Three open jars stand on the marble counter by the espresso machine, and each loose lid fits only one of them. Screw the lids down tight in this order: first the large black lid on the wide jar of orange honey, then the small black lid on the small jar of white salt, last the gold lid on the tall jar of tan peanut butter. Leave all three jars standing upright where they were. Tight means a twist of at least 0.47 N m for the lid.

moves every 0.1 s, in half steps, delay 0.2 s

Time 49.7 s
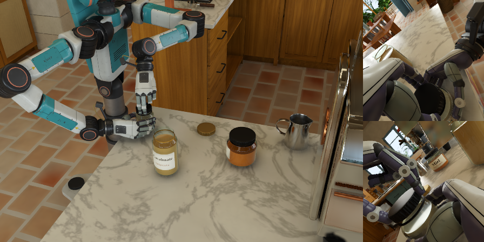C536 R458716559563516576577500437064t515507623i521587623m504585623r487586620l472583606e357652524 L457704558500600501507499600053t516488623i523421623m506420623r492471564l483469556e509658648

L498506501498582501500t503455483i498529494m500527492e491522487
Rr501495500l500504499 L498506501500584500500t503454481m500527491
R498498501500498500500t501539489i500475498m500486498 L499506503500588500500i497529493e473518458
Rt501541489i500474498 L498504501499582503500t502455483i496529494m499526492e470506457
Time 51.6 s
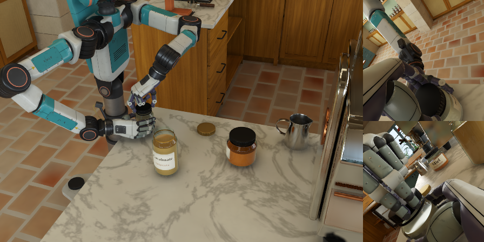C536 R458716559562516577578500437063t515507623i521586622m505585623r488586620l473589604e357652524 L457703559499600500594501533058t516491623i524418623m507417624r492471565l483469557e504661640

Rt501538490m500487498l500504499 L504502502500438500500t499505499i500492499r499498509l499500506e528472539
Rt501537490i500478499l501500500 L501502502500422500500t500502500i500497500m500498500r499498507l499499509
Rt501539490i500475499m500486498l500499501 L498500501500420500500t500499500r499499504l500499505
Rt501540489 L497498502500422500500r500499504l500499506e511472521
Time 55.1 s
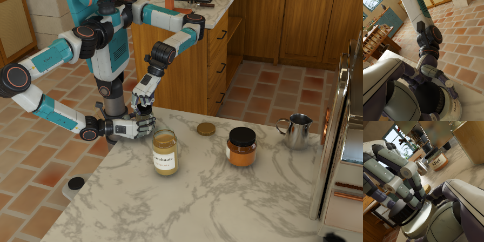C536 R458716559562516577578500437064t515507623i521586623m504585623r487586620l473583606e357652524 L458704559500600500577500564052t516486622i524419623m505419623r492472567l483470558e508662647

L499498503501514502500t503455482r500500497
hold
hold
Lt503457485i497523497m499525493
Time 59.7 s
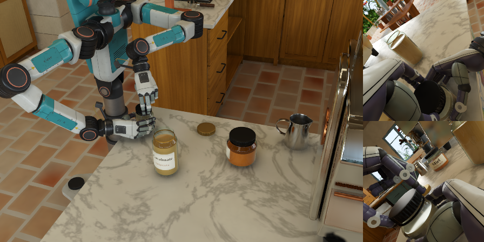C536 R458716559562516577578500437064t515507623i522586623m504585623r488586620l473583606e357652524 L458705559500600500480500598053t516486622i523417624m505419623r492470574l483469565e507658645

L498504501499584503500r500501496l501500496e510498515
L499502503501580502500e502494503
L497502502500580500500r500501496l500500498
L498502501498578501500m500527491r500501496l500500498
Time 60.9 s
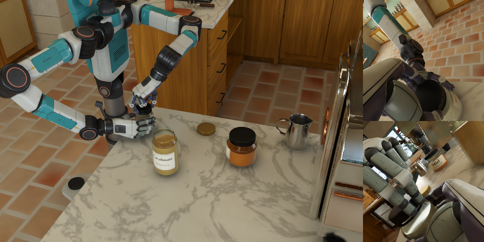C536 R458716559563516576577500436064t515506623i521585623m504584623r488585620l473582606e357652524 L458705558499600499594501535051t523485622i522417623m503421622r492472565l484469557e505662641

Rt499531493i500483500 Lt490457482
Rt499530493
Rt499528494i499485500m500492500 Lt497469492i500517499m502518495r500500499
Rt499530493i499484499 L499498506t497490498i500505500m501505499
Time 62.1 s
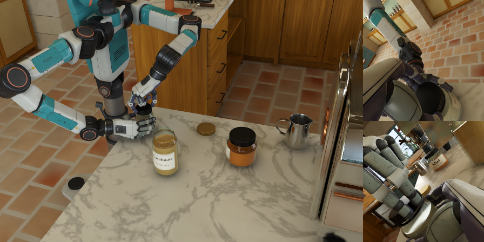C536 R458716559562516577578500437064t515506623i521586623m505584624r488585620l473582606e357652524 L458703559500600500594500533059t521489622i522413623m503416623r492472566l483469557e504661641

R500496500t501543487i499473498m500486498r500495500l500499500 L543456501467478490500t496509500i501490498m502488500r499498506l499498506e540466567
R501488502t501545486l500502500 L558470501455470489500t498506500m501494500r500499505l499499506e546484582
R499480498498502501500t502543487l500503499 L564486499449466490500m501498500r500499503l500499506
R491478482498508501500t503541488i500475498m500487498l500501500 L568496499448464493500t499502500i501500500r500499503
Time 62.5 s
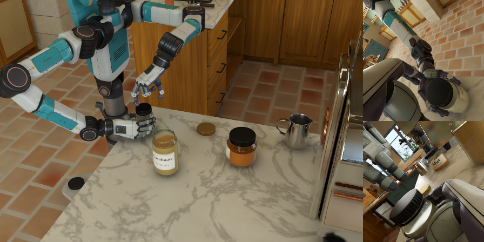C536 R458716559562516577578500437063t514507623i520586623m504584624r487585620l472583606e357652524 L465694558506598483590502544085t516501622i523400620m506402623r491470573l482469564e509653648

R486478464497516502500t505540488i500476498r501495500l500498501 L575498499450462499500i500502501l500499503
R480486446496522505500t505538489l500498500 L588500496460458509500r500499502
R477490434497528502500t505537490i500477499m501488498r500495500 L598502490478454521500i500503501
R475496428497530502500t504535491i500478499r500496500l500498500 L597502485504456528500l500500501
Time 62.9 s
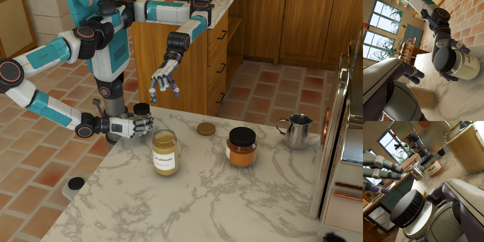C536 R456712553568518571572500431063t512507623i521586623m504585624r488586620l472584606e351650528 L482693557519585452574520564088t515504622i524400620m506401623r492469577l482468569e518656668

R475498428498530501500t504533491i500480499m500489498 L590504485525460532500e497484485
R476498430501530497500t504533492l500499500e472504523 L579508483538462533500e492472458
R476498432502530496500l500504499e475510521 L571520485543464530500e489474445
R477500439502526496500l500505499e484510515 L562540486541468523500e483486437
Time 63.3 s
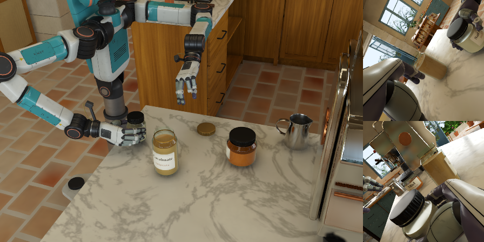C536 R452712537582520554555500416064t513507623i521586623m504585624r487586620l472584606e344647534 L502694554514592464544527586087t515504622i524402621m506401623r492469578l482468570e518659673

R481506448502522496500t504533492l500503499 L553558490538474518500e479502442
R489514464502516496500 L533564493526482512500e483512454
R493518478501510497500 L519560497513490506500
R497514492t505534491i500478499l500503499e511504488 L512544500506494501500
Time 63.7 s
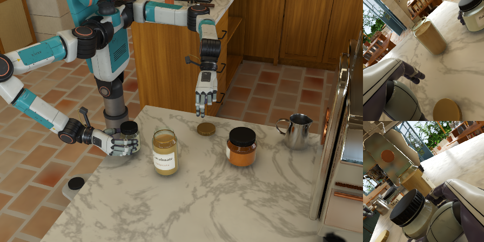C536 R447713523591517538538500408063t514507623i521586622m504585623r487586620l472588605e341649537 L515704552501600495520505598087t515504622i524402621m506401623r492469578l482468570e515657660

R498508501e513494487 L506528501504496500500
Rt505535491i500477499m501487499l500503499 L500512500
Rt504537489i500476498m501487498r500495500l500502499
Rt503538489i500475498m500487498
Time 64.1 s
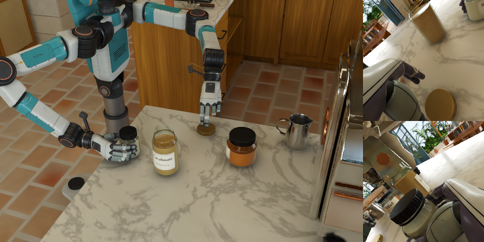C536 R447716521592516535536500407063t515507623i521586622m504585623r487586620l472590604e343650534 L517713552499600500516500599087t515504622i524402621m506401623r492469578l482468570e513660656

Rl500502499
Ri500476499l500504499
Rt503536490i500477499m500488498l500504498
Rt502534491i500478499r500496500
Rt502535491i500477499l499500500 L500498500
Rt502537490i500475499m500487498l500499501
hold
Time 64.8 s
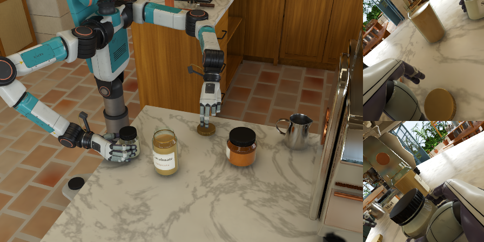C536 R447716521592516535536500407063t515508623i521587622m504585624r487586620l472596602e343650534 L517713552500600500516500599087t515504622i524402621m506401623r492469578l482468570e513661656

Rt503538489
Rl500499500
R498500501t501519497i500488500m500494499r500498500
R497500499t500499500i500499500m500501500r500501500l500501500
Ri500501500l500501500
R497500499t500499500r500501500l500501500
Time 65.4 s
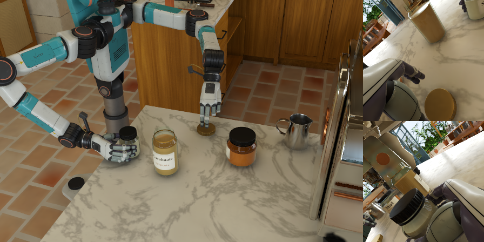C536 R447716521592516535536500407065t516507623i521588622m504586623r487586620l472594602e343650534 L517713552500600500516500599087t515504622i524402621m506401623r492469578l482468570e513661655

Rm500501500r500501500l500501499
R496500500t499500500i500501500m500502500r500502500l500502499
R488498496t500496500i500504500m500505500r500505500l500504498
R476496492t499494499i500506499m500508500r500509500l499506497
R454494484t500491498i500508498m500510499r500511500
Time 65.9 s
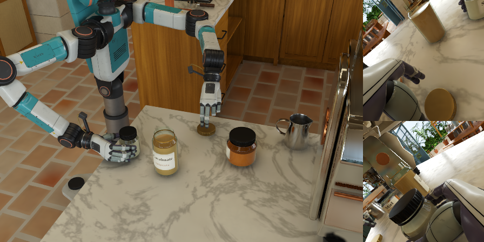C536 R446717521592516535536500407070t515504623i521591622m504588624r487588620l472596601e343650534 L517713552500600500516500599087t515504622i524402621m506401623r492469578l482468570e513661655

R434490476t500492499i500508498m500510499r500509500
R437478462498496501500t500492500i500508498m500511500r500510499
R455464445494488506500t500494500m500508500
R500464433491478513500
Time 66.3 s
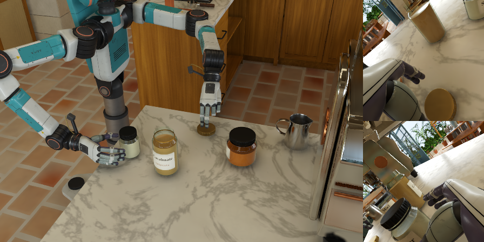C536 R435715516592516536536500407090t515495622i521599620m504599623r487600620l471602598e340645538 L517713552500600500516500599087t515504622i524402621m506401623r492469578l482468570e513661655

R552472426489468516500
R586480423490462514500
R596484424490462511500
R595484430494462509500
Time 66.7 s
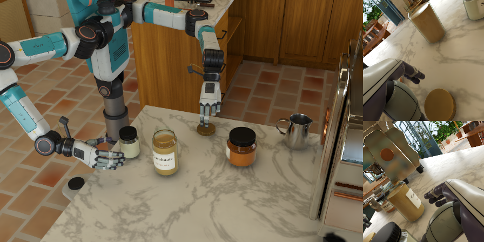C536 R439708502581528551554498416093t515490622i521603619m504605623r487606619l471602598e345637534 L517713552500600500516500599087t515504622i524402621m506401623r492469578l482468570e513661656

R591484435497462507500
R581488441498466504500 L501498502
R565490449499474503500
R547492463501482502500
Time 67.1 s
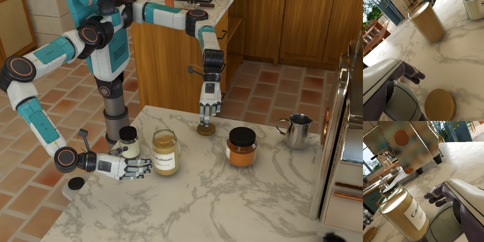C536 R459706487560534572577499436093t515490622i521603619m504605623r487606619l471602598e365646520 L517713552500600500516500599087t515504622i524402621m506401623r492469578l482468570e513661656

R532494475500488500500
R517496486500492500500
hold
R500498500
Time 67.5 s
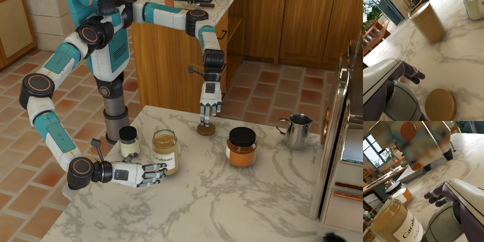C536 R468705480550534580585500447093t515490622i521603619m504605623r487606619l471602598e379659515 L517713552500600500516500599087t515504622i524402621m506401623r492469578l482468570e513661656

hold
R500500500
R506508510 L500512500
R516520525 L498532501
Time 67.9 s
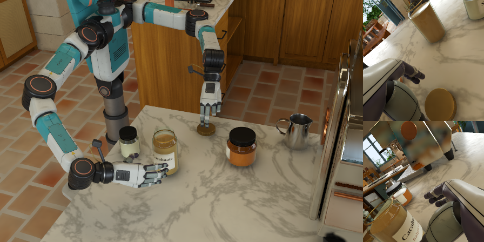C536 R468705480549534580585500448093t515490622i521603619m504605623r487606619l471602598e381660515 L517713552500600500516500599087t515504622i524402621m506401623r492469578l482468570e513661656

R525526543 L498544501
R535528558 L500546500
R536522560 L500538500
R532512553 L500526500
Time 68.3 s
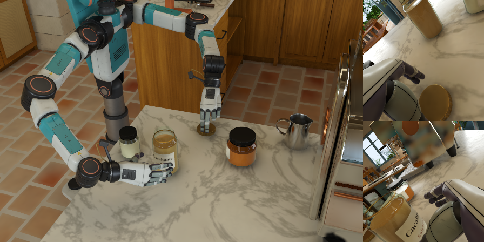C536 R473709487549534580585500448093t515490622i521603619m504605623r487606619l471602598e380660515 L517720552499600500516500599087t515504622i524402621m506401623r492469578l482468570e512664655

R524502541 L498516501
R518500531
R512500519
R504500507
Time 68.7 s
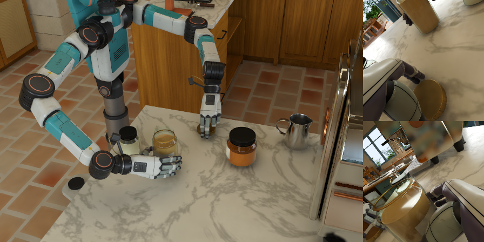C536 R479712497549534580585500448093t515490622i521603619m504605623r487606619l471602598e379659515 L517726552500600500516500599087t515504622i524402621m506401623r492469578l482468570e511668655

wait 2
Rt500504501i500498501m500498500r500497500l500499501 Lt500499500i500502501m500502500
Rt500508501i500495502m500494500r500493500l501496502 Lt500496500i500505501m500505500
Rt500511500i500492502m500491500r500490500l501494503 Lt500492500i500508502m500509500
Rt500511500i500491503m500489500r500489500l501492504 Lt500490500i500510502m500511500
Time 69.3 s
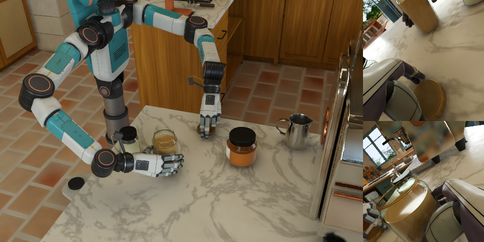C536 R480712499549534580585500448093t515490622i521603619m504605623r487605619l471602598e379659515 L517726552500600500516500599087t515504622i524403621m506402623r492469578l482468570e511668655

Rt500510500i500490502m500489500r500489500l500494503 Lt500489500i500510501m500511500
Rt500502500i500503499m500501500r500498500l500498501 Lt500490500i500505500m500505500
Rt501521500i500494501m500499500r500502500 Lt500499500i500498500m500501500
Rt502540495i499484502m500494500 Lt501483499i499507501m500509499r500501497l501500499
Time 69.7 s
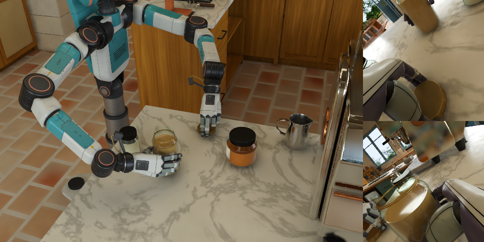C536 R480712499549534580585500448081t515499622i521596621m504593623r487592619l472594602e379659515 L517726552500600500516500599067t515495622i524413623m506413623r492469578l482468570e511668655

Rt503551490i499476503m500488500 Lt502465493i498518500m499520496r500501496l502501496
Rt503548490i499475502r500497501 Lt503454487i498526499m499527493
R502496499t504552485i499468501m500483498r501492501l500498501 L500496500i498524499r500501496l502501496
R500488500m500484498l500495502 L500484500t503452485i498526497m500528493r500501496l501501496
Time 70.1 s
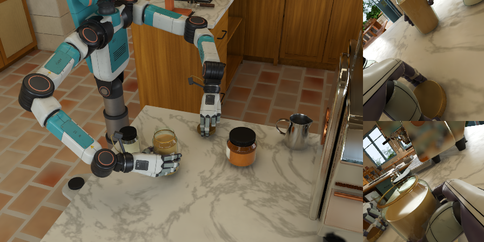C536 R480712499549534580585501448077t515502622i521597621m504592623r487594619l472594602e379659515 L517726552500600500516500599064t516493622i524414623m506413623r492469577l482468569e511668655

R500480504499500498500i500470501r500495500l500495502 L500470500500498500500r500501496l501501496
R502474522494492499500t504552485i501474501m501486498 L499448503500494500500r500501496l501501496e509464506
R505470542488482500500t506546489i501479502m501488499r500496500 L499430503500494500500r500501496l501500496e508454509
R508472557485474503500t509537493i500484502m501490499r500496500 L499412503500492500500e506446510
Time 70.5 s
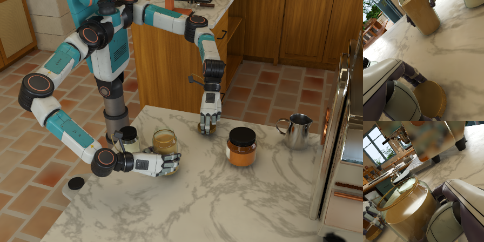C536 R480711499549535580585501448076t512502623i520593622m503591623r487592620l472590604e378658515 L517723551500600500515500599062t515492623i524416623m506415623r492470572l483470563e512666655

R510482567486468504500t510528496i500488502m500492500r500496500 L499400503500492500500i497524498r500501496l500500498e505442504
R510488575488464503500t511531495i500483502 L498396501500492500500r500501496l500500498e502440506
R510492575489464505500t510546488i500473502m501486499r500493501 L497396502500490500500e499440503
R510492572492464503500t509552485i500469502m501484499r501492501 L492396505500486500500t503453485m500527493r500500497l500499499e497438507
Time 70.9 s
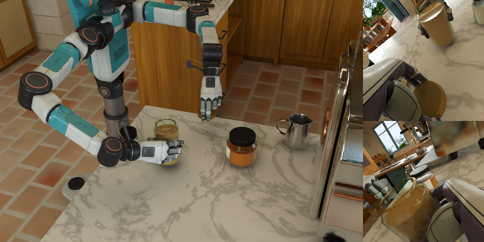C536 R481708511533543584594498465078t511502623i521597621m503592623r487593619l472589604e378658515 L517704552500600500510500600062t515492623i524416623m506414623r492471569l484470559e513655657

R510492575495464503500t508553484 L481402507500478500500e495436508
R511492573498464504500 L461422513500464500500e494426516
R511494573502462503500r500494500 L437450521500450500500t503453484i498525498m500528493r500499497l501500500
R510494575504462502500e547522496 L425474524500442500500
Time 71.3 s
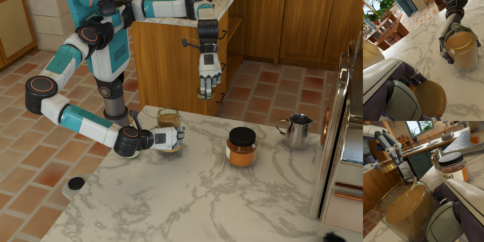C536 R483708527507549587600500492077t514502623i520596621m503591623r487592620l472589604e383661514 L515682552500600500498500600062t516492623i524415623m506414623r492472566l483469557e513641658

R510494575507464503500t509552485e553520497 L421490525501440502500
R511496573509464503500t509550486i500473502m501486499e557524499 L420498523501440502500
R510498572511466502500t508548487i500475502m501487499 L426500521500444500500
R509500566514470503500t507546488i500476502m501488499 L441504519500452500500e472474468
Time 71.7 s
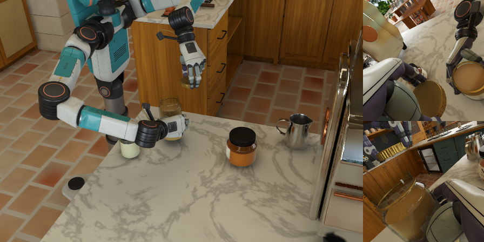C536 R484707544481546587598502521077t513502623i521596621m503591623r487592619l472589604e394666513 L500675557500600500458500591062t516492623i525415623m506414623r493471564l483469557e509624660

R508502557514476503500t507545489 L456506514501460502500e486504466
R505510542510482501500t507544489i500476502 L475512509501470502500e496520472
R505516526506488501500t507546488i500475502 L489514505500480500500e499520479
R500514512t507547488m501487499
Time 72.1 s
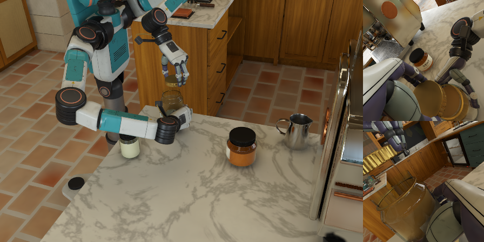C536 R486708558460537584590501543077t514502623i520595621m503591623r487591619l472589604e405673514 L487676561500600500428500569062t516492623i525415623m506414623r493471564l483469556e504619654

R499506506
R498500501
hold
hold
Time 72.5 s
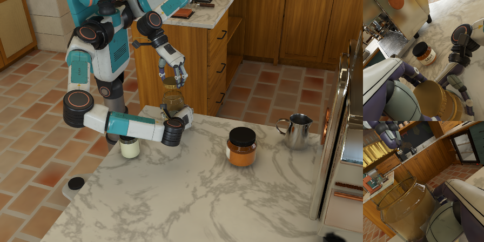C536 R486712561455534583588500547077t515502623i520596621m503591623r487591619l472589604e409675515 L486678561500600500422500562062t516492623i525415623m506414623r493471564l483469556e504621651

hold
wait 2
R498498501 L498500501
L496500500
hold
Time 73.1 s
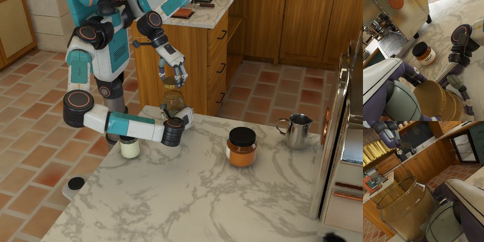C536 R486712561456535583588500547077t516502623i520596621m504591623r487591619l472589604e409676515 L486678561500600500422500562062t516492623i525415623m506414623r493471564l483469556e504621651

Rt504547488i500473502r500494501
hold
hold
Rr500495500 L500508500e505514497
L503520498500498500500e512536492
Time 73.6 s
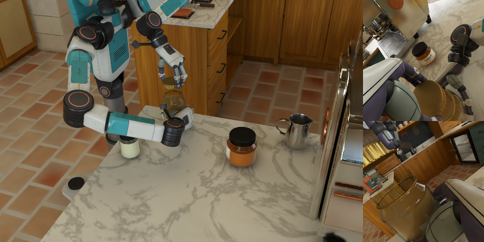C536 R486712561456534583588500547077t516502623i520596621m504591623r487591620l472589604e409676515 L486678561500600500422500562062t516492623i525415623m506414623r493471564l483469556e503621651

L503528498e511540491
L500526500
L498516501
L498508501
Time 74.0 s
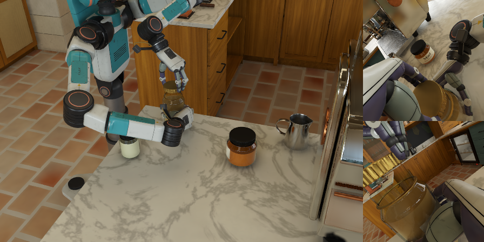C536 R486712561456534583588500547077t516502623i520596621m504591623r487591619l472589604e409676515 L486683560500600500421500562062t516492623i525415623m506414623r493471564l483469556e505627650

L498504501
hold
Rt503547488i501474502
Lt502453484i497526497
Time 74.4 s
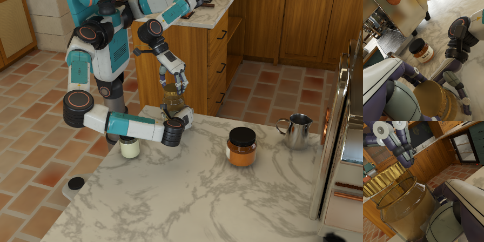C536 R486712561456534583588500547077t515502623i520596621m504591623r487591619l472589604e409676515 L486685560500600500421500562062t516492623i525415623m506414623r493471564l483469556e506629649

hold
L498500501
L498502501
L498504501t503455485i497524498m500528493
L498506501t503456486m500527494e506514501
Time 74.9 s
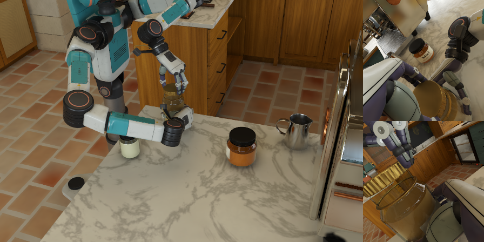C536 R486712561456534583588500547077t515502623i521595621m504591623r487591619l472589604e409676515 L486685560500600500421500562062t514492623i524415623m506414623r493471564l483469556e506629649

L499510503e507528496
L499510503t502457487i497523498m500526494e508530497
L499514503
L499520503
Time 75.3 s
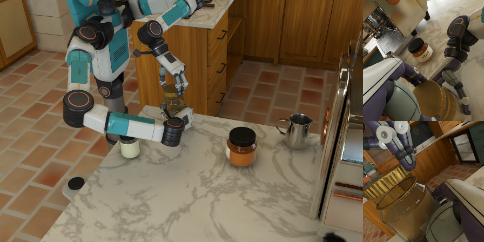C536 R486712561456534583588500547077t515502623i521595621m504591623r487591619l472589604e409675515 L486686560500600500421500562062t514492623i524415623m506414623r493471564l483469556e506632649

L498520501502526499500t503456486i498524498m500527493
Rr501494501 L498520501502564499500t505455486i498525498m499527493
L499514503499588498500t505454485i498526498m499528493
L499508503497594499500e531532556
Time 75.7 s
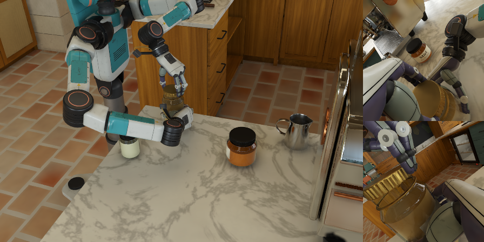C536 R486712561456535583588500547077t515502623i521596621m504591623r487591619l472589604e409675515 L486688560499600501426499568062t514491623i524415623m507413623r493471564l483469556e508635650

L496506505498594501500e524534544
Ri500474502r500496500 L498504504500590500500
L499504503501588502500
L498504501501588502500t501455485i497524498m500526494
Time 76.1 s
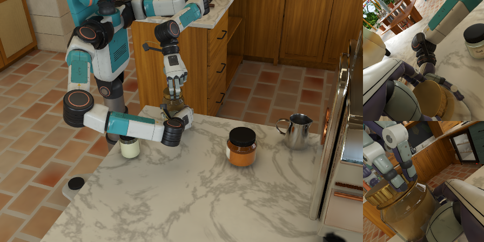C536 R486712561455534583588501547077t515502623i521595621m504591623r487591620l472589604e409675515 L486689560500600500485500599062t516492623i524415623m505414623r493471564l483469556e514641661

L497504502501588502500
L498504504503590501500e484536456
Rt503545488i500474502r500495500 L499504503502594499500e475518442
L498504501502596499500t500455486e465488427
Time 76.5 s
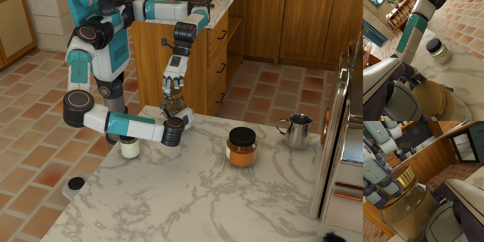C536 R486712561455534583588501547077t515502623i521596621m504591623r487591620l472589604e409676515 L486689561500600499548500588062t516492623i524415623m505414623r493471564l483469556e515652660

L498504501503596501500e454464418
L498504501502596499500
L498502501500584500500e442490416
L498498501500550500500
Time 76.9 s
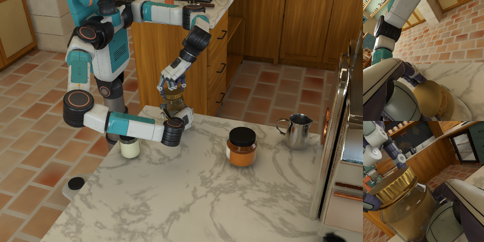C536 R486712561455534583588501547077t515502623i521595621m504591623r487591619l472589604e409676515 L486689561500600500594500535062t516492623i524415623m505414623r493471564l483469556e508650646

L498496501t499456486i498523498m501525494
hold
hold
hold
